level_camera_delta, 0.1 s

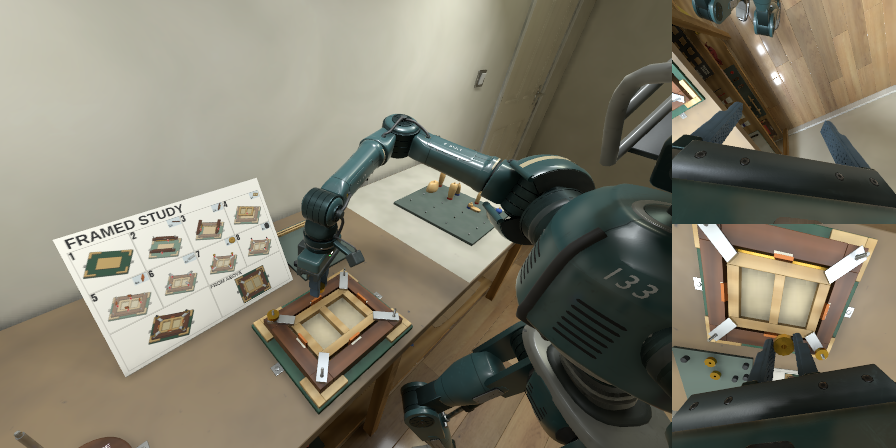R -6 499 470, 0 100 1, -41 1 -91, 26. L 133 375 10, 0 100 0, 3 0 -100, 110. Base. Camera 1432, 4 57 82, 100 -6 0

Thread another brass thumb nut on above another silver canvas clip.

R504500455500455500489 L500500500 B500500500
